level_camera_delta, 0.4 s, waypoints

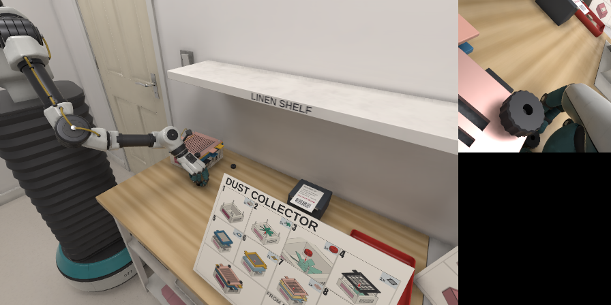R -136 628 734, 0 100 0, 89 0 -45, 26, tips 15 28 124, 24 68 125, 6 68 125, -10 41 66, -21 39 59. Base. Camera 647, -1 55 83, 100 1 0

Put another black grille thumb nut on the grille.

R500500500500500500484t502515497i499492499m500492498r500500498l500500498 B500500500
